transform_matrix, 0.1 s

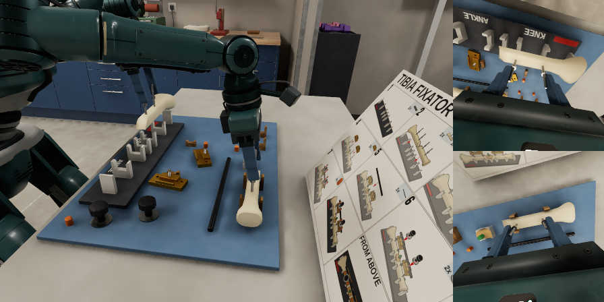R 664 -128 936, 21 0 -98, 1 -100 0, 64. L 374 74 997, 20 0 -98, -1 100 0, 64. Base. Camera 679 -619 1225, -12 87 -47, 99 15 2
right matrix: 0.978 0.009 0.208 0.664 0.009 -1.000 0.004 -0.128 0.208 -0.002 -0.978 0.936; gripper: 0.064
left matrix: -0.979 -0.010 0.204 0.374 -0.010 1.000 0.003 0.074 -0.204 0.001 -0.979 0.997; gripper: 0.064
base: 0.000 0.000 0.000

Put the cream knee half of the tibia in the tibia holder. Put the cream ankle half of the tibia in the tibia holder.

right matrix: 0.978 0.009 0.208 0.664 0.008 -1.000 0.004 -0.128 0.208 -0.003 -0.978 0.936; gripper: 0.052
left matrix: -0.979 -0.010 0.204 0.374 -0.009 1.000 0.005 0.074 -0.204 0.003 -0.979 0.991; gripper: 0.052
